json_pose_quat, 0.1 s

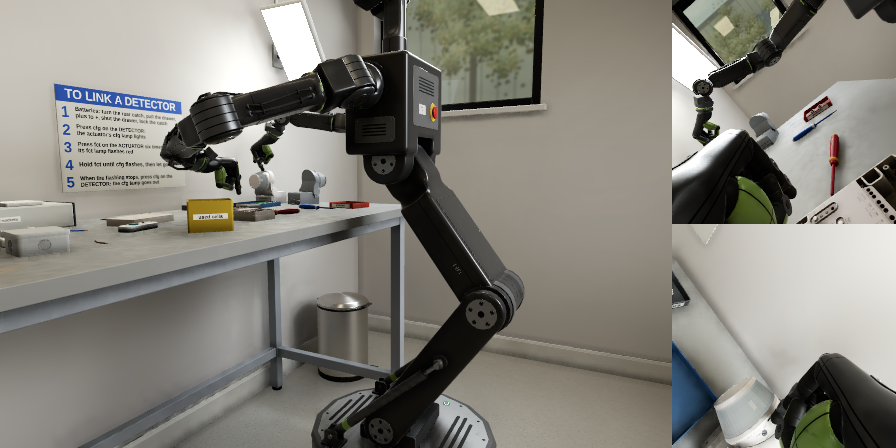R 699 -284 993, 4 -20 -98, 98 20 0, 0, tips 21 44 81, 18 46 124, 6 43 74, -10 40 66, -22 38 60. L 445 157 927, -6 -51 -86, 9 86 -51, 0, tips 21 -44 80, 17 -48 125, 6 -44 74, -10 -41 66, -22 -39 60. Base. Camera -473 1201 988, 49 -86 -12, -87 -49 -1
{"right": {"position": [0.699, -0.284, 0.993], "rotation": [0.080, 0.629, 0.771, -0.064], "gripper": 0.000, "thumb": [0.021, 0.044, 0.081], "index": [0.018, 0.046, 0.124], "middle": [0.006, 0.043, 0.074], "ring": [-0.010, 0.040, 0.066], "little": [-0.022, 0.038, 0.060]}, "left": {"position": [0.445, 0.157, 0.927], "rotation": [0.018, -0.051, -0.963, 0.264], "gripper": 0.000, "thumb": [0.021, -0.044, 0.080], "index": [0.017, -0.048, 0.125], "middle": [0.006, -0.044, 0.074], "ring": [-0.010, -0.041, 0.066], "little": [-0.022, -0.039, 0.060]}, "base": [0.000, 0.000, 0.000]}

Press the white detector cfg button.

{"right": {"position": [0.699, -0.285, 0.990], "rotation": [0.079, 0.629, 0.770, -0.066], "index": [0.017, 0.050, 0.125], "middle": [0.006, 0.043, 0.075], "ring": [-0.010, 0.040, 0.067]}, "left": {"position": [0.446, 0.157, 0.927], "rotation": [0.019, -0.051, -0.963, 0.264], "middle": [0.006, -0.044, 0.075]}}
